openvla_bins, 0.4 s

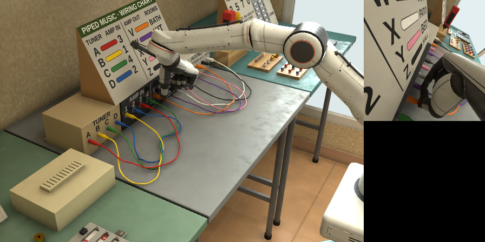R -44 -92 1594, -17 79 60, 53 -44 73, 0, tips 23 56 155, 26 76 158, 10 62 91, -14 58 82, -31 58 74. Base. Camera 800, 0 -85 -52

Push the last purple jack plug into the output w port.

138 121 117 128 127 127 0 128 123 128 127 134 128 128 128 129 128 128 129 128 128 129 128 128 128
